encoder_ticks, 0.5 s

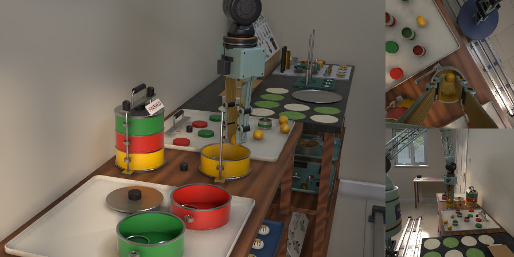R joints -29 45 123 0 12 -22, 585 308 107, 0 0 -100, -78 62 0, 33. Torso joints 222. Camera 265 1656 573, 30 -90 -31, -95 -32 2
1718,2563,3444,2045,2185,1796,33,222

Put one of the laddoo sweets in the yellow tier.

1718,2592,3442,2044,2158,1797,32,222
